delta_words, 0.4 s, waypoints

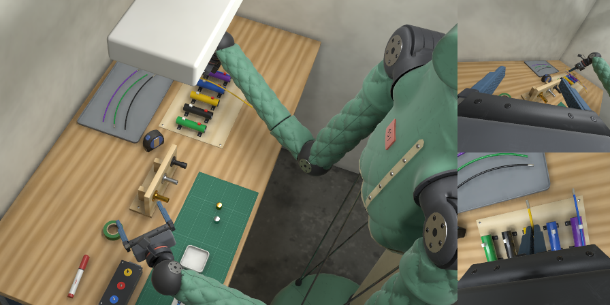R 15 1489 1420, -37 92 13, 34 0 94, 4. L -124 1343 744, -44 11 89, 88 -15 45, 110. Base. Camera 1597, 7 81 58, 100 -9 0

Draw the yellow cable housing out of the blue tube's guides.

R right 87 down 21 near 48 tipaway 0 close 4 L right 0 B500500500
